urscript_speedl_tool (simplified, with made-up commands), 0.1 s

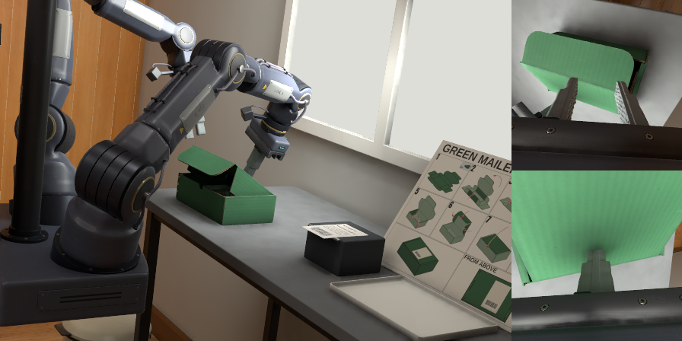R 39 422 1931, -33 92 18, -53 -34 78, 0. L -102 344 1940, 30 93 -22, -53 36 77, 45. Base. Camera 524, 3 21 98, 99 -13 0

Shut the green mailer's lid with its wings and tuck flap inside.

right: speedl(in_tool([0.000, 0.000, 0.000, 0.00, 0.00, 0.00]), a=5)
right: rq_move(254)
left: speedl(in_tool([0.071, -0.016, 0.056, -0.07, -0.11, 0.00]), a=5)
left: rq_move(228)
set_base([0.000, 0.000, 0.00])
